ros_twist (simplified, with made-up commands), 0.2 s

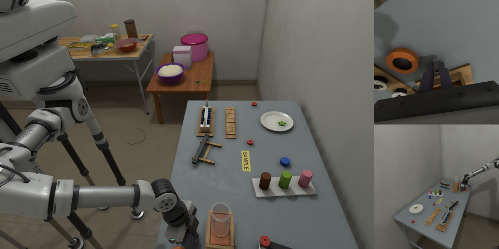R 721 -162 20, 31 0 -95, 0 100 0, 14. Base. Camera 859 -423 736, -31 69 -65, 94 34 -9

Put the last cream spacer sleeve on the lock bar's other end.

twist: {linear: {x: 0.000, y: 0.000, z: 0.012}, angular: {x: 0.00, y: 0.00, z: 0.00}}
gripper: {position: 0.000}
cmd_vel: {linear: {x: 0.000, y: 0.000}, angular: {z: 0.00}}
